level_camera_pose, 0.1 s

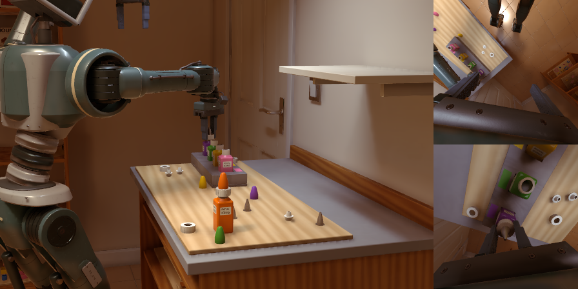R -27 339 2023, -1 100 0, -65 0 -76, 33. L -280 -39 1989, 0 100 0, -77 0 64, 110. Base. Camera 1320, 0 18 98, 100 0 0
R493585756499600500435500424033 L430490747500600500423500564110 B500500500

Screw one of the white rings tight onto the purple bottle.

R493585756499600501425500434024
